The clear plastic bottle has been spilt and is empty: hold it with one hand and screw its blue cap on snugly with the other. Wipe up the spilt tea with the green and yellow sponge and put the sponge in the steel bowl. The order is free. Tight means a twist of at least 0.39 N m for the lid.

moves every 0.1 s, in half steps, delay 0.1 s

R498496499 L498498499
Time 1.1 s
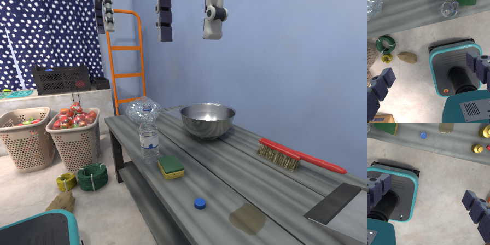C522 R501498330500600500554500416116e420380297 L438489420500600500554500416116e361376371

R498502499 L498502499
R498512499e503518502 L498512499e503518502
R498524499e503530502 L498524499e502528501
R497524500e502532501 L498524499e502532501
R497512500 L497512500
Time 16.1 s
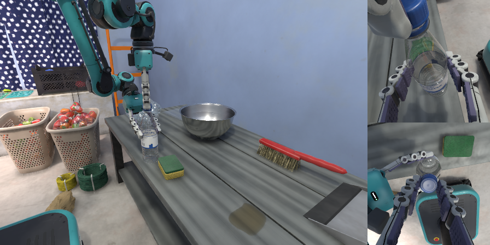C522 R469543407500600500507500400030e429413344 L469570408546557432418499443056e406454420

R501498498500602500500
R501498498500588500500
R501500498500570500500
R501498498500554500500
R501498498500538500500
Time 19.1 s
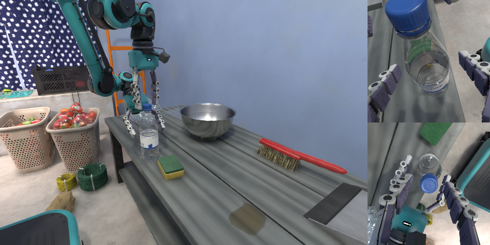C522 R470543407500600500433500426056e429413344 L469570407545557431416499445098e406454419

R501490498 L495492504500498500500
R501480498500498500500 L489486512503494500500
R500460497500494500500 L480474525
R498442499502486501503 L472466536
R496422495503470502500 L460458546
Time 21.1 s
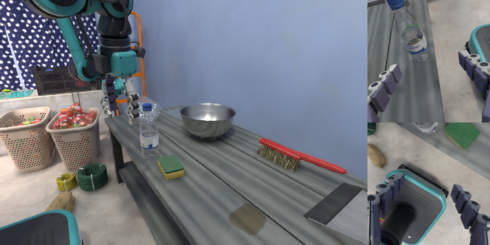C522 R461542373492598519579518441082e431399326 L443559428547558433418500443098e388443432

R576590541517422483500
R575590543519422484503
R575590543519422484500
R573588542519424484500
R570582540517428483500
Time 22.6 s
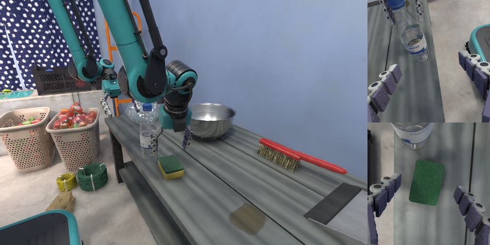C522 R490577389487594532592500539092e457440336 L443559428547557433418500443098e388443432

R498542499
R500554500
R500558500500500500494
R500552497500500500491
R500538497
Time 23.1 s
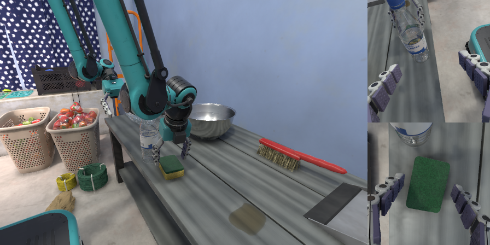C522 R490588389487594532592500539081e458448338 L443559428547558433418500443098e388443432

R500522497
hold
hold
hold
R500498500500500500486
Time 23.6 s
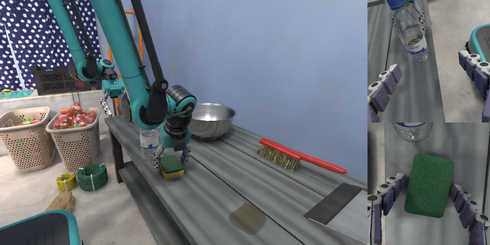C522 R490592389487594531592500539080e459453338 L443559428547558433418500443098e388443432

hold
hold
hold
R500496497500500500477
hold
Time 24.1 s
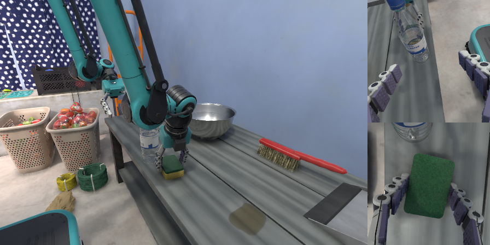C522 R490592389487594531592500539063e459454338 L443559428547557433418500443098e388443432

hold
hold
hold
R500500500500500500496
hold
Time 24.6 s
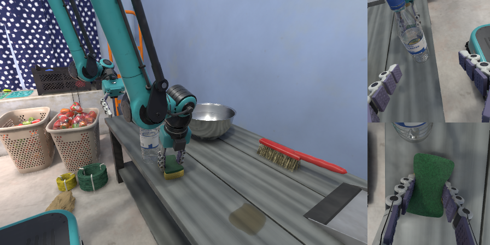C522 R490592388487594531592500539044e459453338 L443559428547557433418500443098e388443432

hold
R498492499
R501482496500502500500
R508470489500506500500
R519458477500512500496
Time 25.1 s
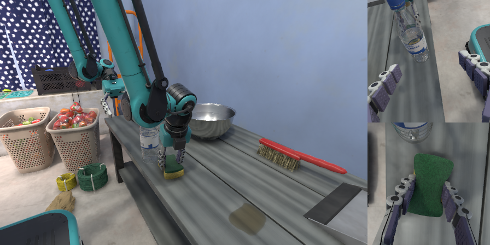C522 R490591388487594531592500538043e459452338 L443559428547557433418500443098e388443432

R537454455500522500509
R551452435501530498500
R565456419501538498500
R572458409500544500500
R577462405500546500500
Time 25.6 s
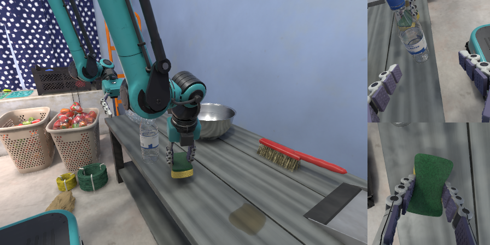C522 R499581376494594533598500519045e462443331 L443559428547557433418500443098e388443432

R578462403500546500497
R578464403500546500500
R578462403500548500500
R580464407500548500500
R586464414498546499500
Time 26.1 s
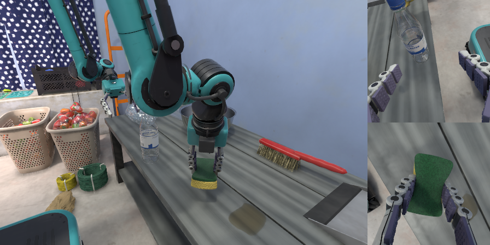C522 R516574355505594534599501484044e467436317 L443559428547557433418500443098e388443432

R592466418498546499500
R597466422498546499500
R601468427501548498500
R600470431501548498500
R585478442500548497500
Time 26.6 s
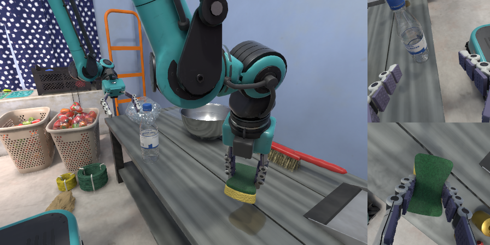C522 R537567338516594530587501450044e469432305 L443559428547558433418500443098e388443432

R564490457498546499500
R528512488498546499500
R492532514498546499500
R457552540500548497500
R436564555500546497500
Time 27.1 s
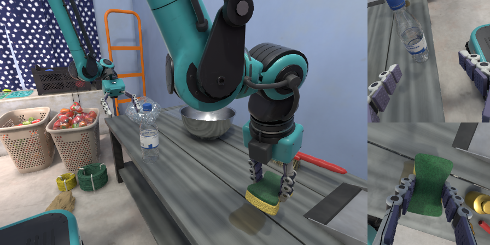C522 R546569333526594522564500423044e470434303 L443559428547558433418500443098e388443432

R434570556500542500500
R441568549500536500500
R457558533499526502500
R472546522500516500500
R486530510
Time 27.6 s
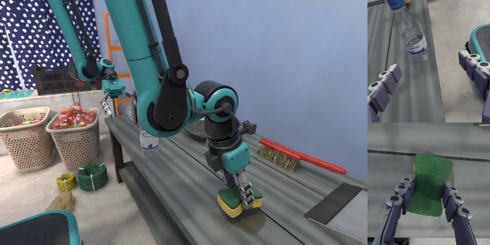C522 R534584343532594514540500409044e470444316 L443559428547558433418500443098e388443432

R493516503
hold
R498500499
hold
hold
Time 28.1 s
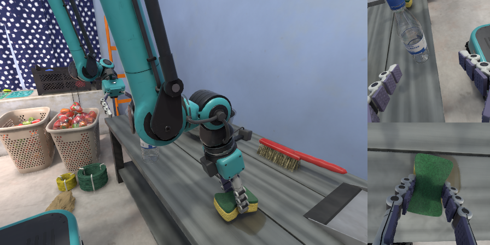C522 R533587344532594513539500408044e470448318 L443559428547558433418500443098e388443432

R500496500
R500498500
R500502500
R500510500
R498518499
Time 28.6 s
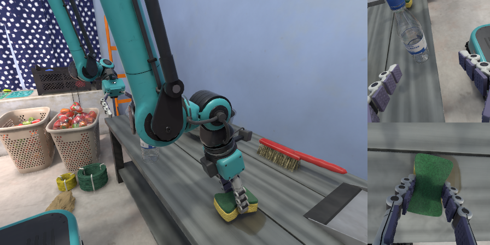C522 R533588344532594513539500408044e470448318 L443559428547558433418500443098e388443432

R500526497
R503522490
R507514480
R514506466
R521502453
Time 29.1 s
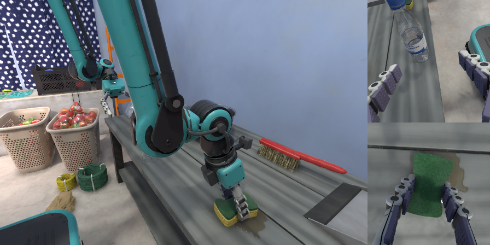C522 R533592343532594514539500408044e471452318 L443559428547558433418500443098e388443432

R525500444
R526500442
R529500452
R534500465
R541500487
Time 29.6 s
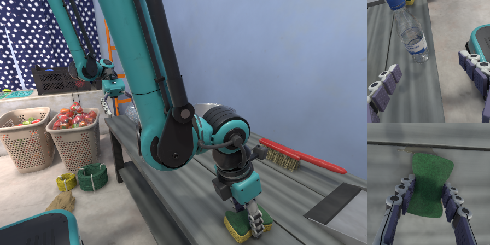C522 R538592332532594514539500408044e474453311 L443559428547558433418500443098e388443432

R543500508
R535500527
R518498540
R500498549500500500500
R486498554
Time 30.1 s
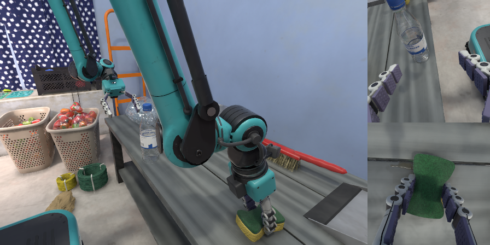C522 R545592335532594513539500408044e474455310 L443559428547558433418500443098e388443432

R478498558
R477498557
R478496548
R483490537
R488474524
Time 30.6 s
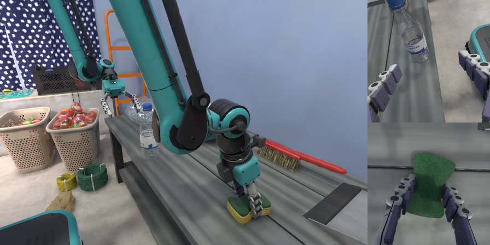C522 R541592346532594513539500408044e472455317 L443559428547558433418500443098e388443432

R494462513
R498458503
R499466502
R500478500
hold
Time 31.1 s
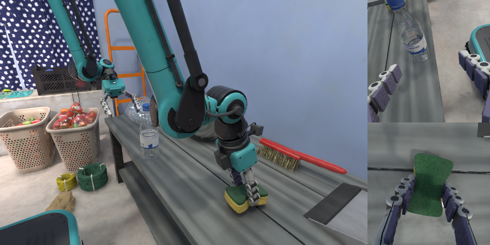C522 R540586349531594513539500408044e470449319 L443559428547558433418500443098e388443432

R498494499
hold
hold
R490496507500504500500
R476496517500508500500
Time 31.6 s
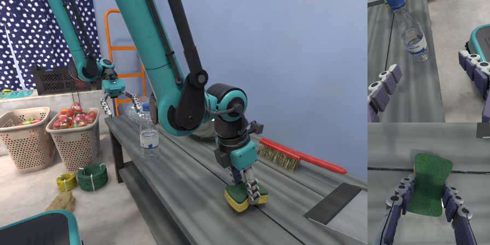C522 R540585349531594513539500408044e470448319 L443559428547558433418500443098e388443432

R454496534500516500500
R434494549500524500500
R413494564500532500500
R400492572500538500500
R394492577500540500500
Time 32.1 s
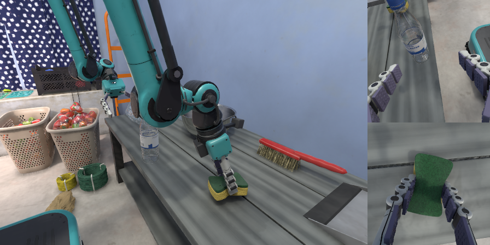C522 R528585359533594508523500403044e465446327 L443559428547558433418500443098e388443432

R393492579500540500500
R397494577500538500500
R406494571500534500500
R424494556500528500500
R442494540499520502500
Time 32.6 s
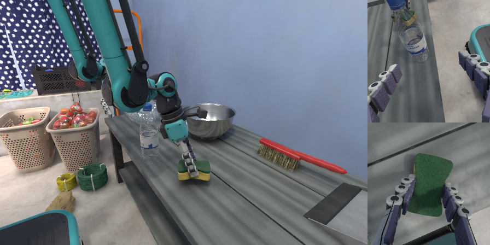C522 R506584376535594498495500400044e452444344 L443559428547558433418500443098e388443432

R468496521500512503500
R486496510
R497498500502502501500
hold
hold
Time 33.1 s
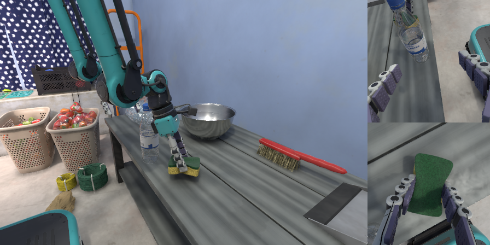C522 R500584380534594496487500401044e448444348 L443559428547558433418500443098e388443432

R500500500
R500506500
R500516500
R500526497
R500530497
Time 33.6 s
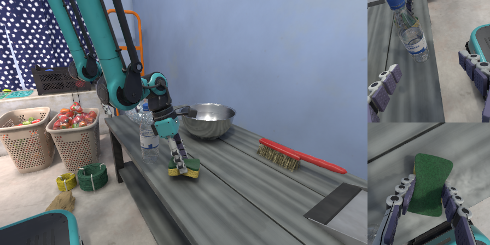C522 R500586380534594496487500401044e448445348 L443559428547557433418500443098e388443432

R500528497
R498522499
R498514499500500500516
hold
R501500498
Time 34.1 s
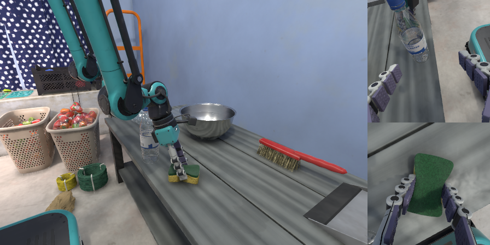C522 R500591380534594496487500401045e449451349 L443559428547558433418500443098e388443432

hold
R501498498500500500524
hold
hold
hold
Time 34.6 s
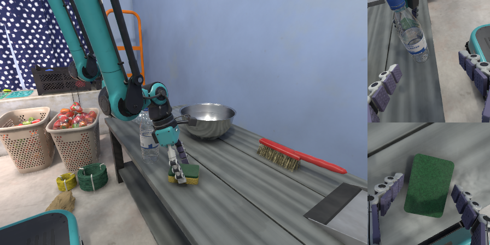C522 R500592380534594495487500401084e449452349 L443559428547557433418500443098e388443432

hold
hold
R498486499 L509494491502498501500
R500474497 L522488483502494504500
R503454495 L545480468504486508500
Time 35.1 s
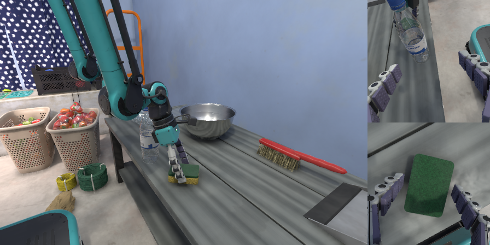C522 R500591380534594495488500401084e449451349 L444559428547558433418500443098e388442431

R509440491500500503500 L565472453508480513500
R522428476501500508500 L584468440510474517500
R538424461502500514500 L596464430513470519497
R559428441503500520500 L600464424512468521500
R574434427503500524500 L599468418512468521500
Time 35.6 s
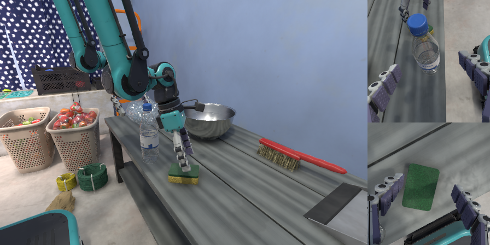C522 R505577375528596496487500401084e450439344 L460553416550567446429495430098e396432421

R582438418503500527500 L596476413513468519500
R584440415505500528500 L593482409513468519496
R581442417505500528500 L591486405513468519500
R575448425504500525500 L589492406513468519500
R558458443502500518500 L582506411513468519500
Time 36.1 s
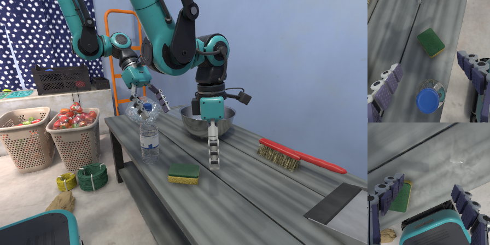C522 R522565358508600499488500401084e459430327 L480549397549580465449493414094e407420399

R540470460501500513500 L574524423513468519500
R521482478 L564552440513468519500
L554578458512468521500
L545598471512468518497
L534604480512470518500
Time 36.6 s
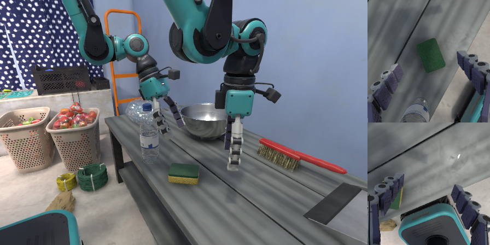C522 R529560351500600500488500401084e463430319 L495560383541590484472496404094e416423380

L525590486510476514500
L519568491506482512500
R498496499 L511540495504490508500
hold
hold
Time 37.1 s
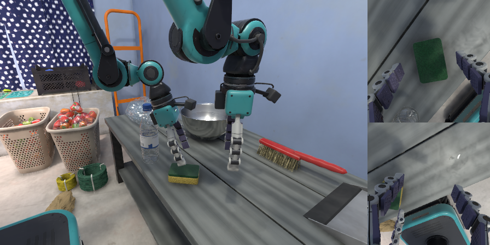C522 R529560351500600500488500401084e463429319 L500577380534594495487500401091e425439374

L498498499
hold
hold
hold
hold
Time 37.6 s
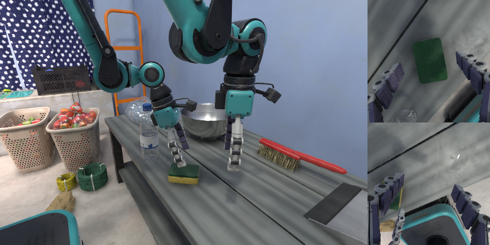C522 R529560351500600500488500401084e463429319 L500577380534594495487500401091e425440374

L499496502
R499496502
R496496502 L498496503
hold
hold
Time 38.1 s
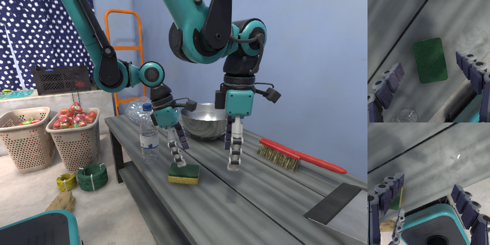C522 R529560351500600500488500401084e463430319 L500577380534594495487500401091e425440374

hold
L497508500
L497520500500500500497
L497540500
R500496500 L497554500
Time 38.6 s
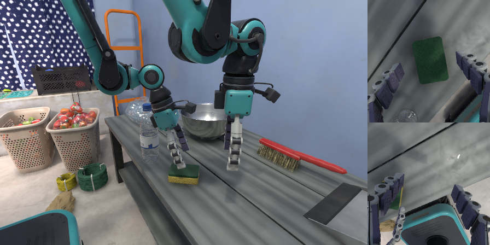C522 R529560351500600500488500401084e463429319 L500579380534594495487500401091e426441374

L496558499500502500493
L496554499500502500491
L497538500
L499522502
hold
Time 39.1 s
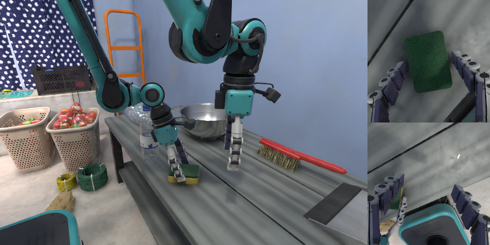C522 R529560351500600500488500401084e463429319 L500591380534594495486500401079e428452375

hold
hold
L498498499500500500486
hold
hold
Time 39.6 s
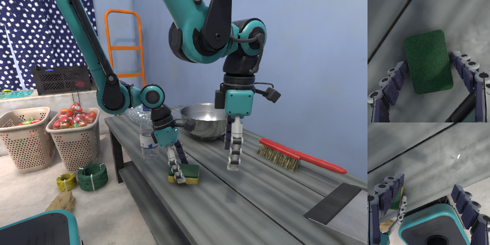C522 R529560351500600500488500401084e463429319 L500592380534594495486500401072e428454375

hold
L499496502500500500477
hold
hold
hold
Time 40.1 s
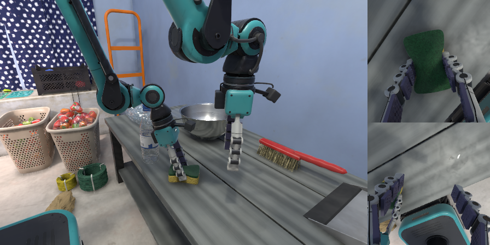C522 R529560351500600500488500401084e463429319 L500592380534594495486500401045e428453375

hold
L498498499500500500497
hold
hold
L499490502
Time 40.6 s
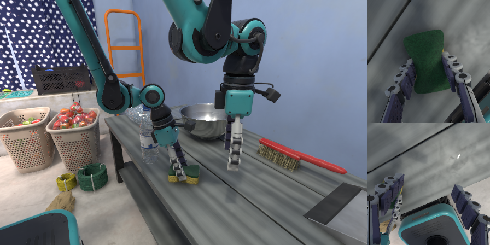C522 R529560351500600500488500401084e463429319 L500592380534594495486500401044e428453375

L499476502
L500454503500498497500
L503434507500494497500
L507416515501490496500
L511404522501484496500
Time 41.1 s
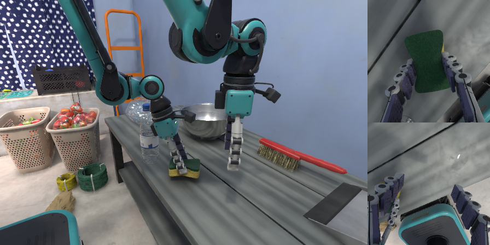C522 R529560351500600500488500401084e463429319 L500584381535594496488500401044e427448375

L513396534502480494500
L518392547503476492500
L519398567504474491500
L519410587503472490500
L521426605503472490500
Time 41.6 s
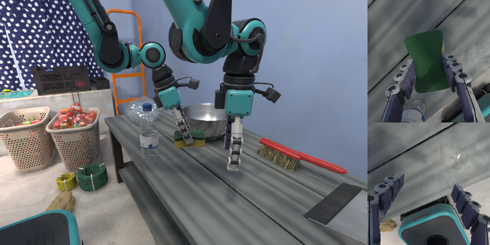C522 R529560351500600500488500401084e463429319 L504562390539592503504502400044e421430376

L520442617501472491500
L517456625501472491500
L512468631503472490500
L507480635504472491500
L505490636504472491500
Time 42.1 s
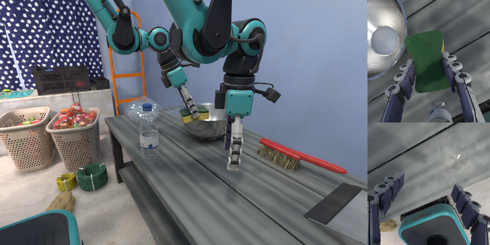C522 R529560351500600500488500401084e463429319 L509552417543589513525502403044e416425385

L502496636504472491500
L501498633504474491500
L500498618503476492500
L501498596502480494500
L500496566502486494500
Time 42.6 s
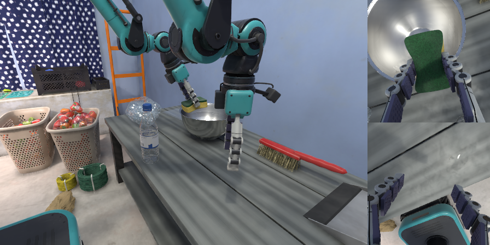C522 R529560351500600500488500401084e463429319 L510552445545587523544501410044e414430396

L498496540502492497500
L499496519
hold
hold
hold
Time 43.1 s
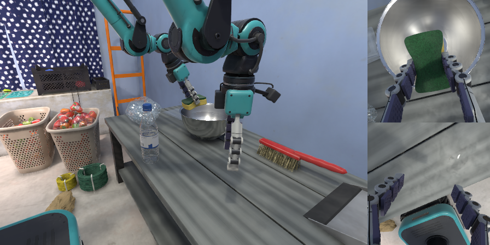C522 R529560351500600500488500401084e463429319 L510552452545586526548501412044e414433399

hold
hold
L500496497
hold
L500496497
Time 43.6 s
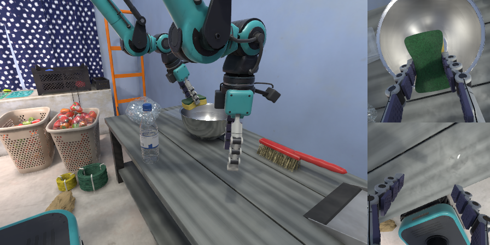C522 R529560351500600500488500401084e463429319 L510552452545586526548501412044e414433399

hold
hold
L500506500
L502518501
L505536503
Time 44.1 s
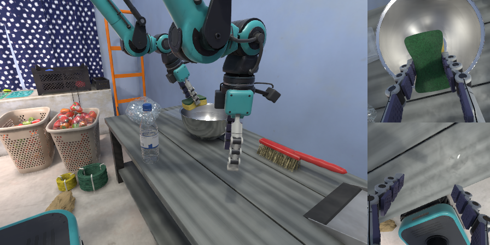C522 R529560351500600500488500401084e463429319 L510552452545586526548501412044e414433399

L508552506
L511568508
L511574508
L511572508
L510562507
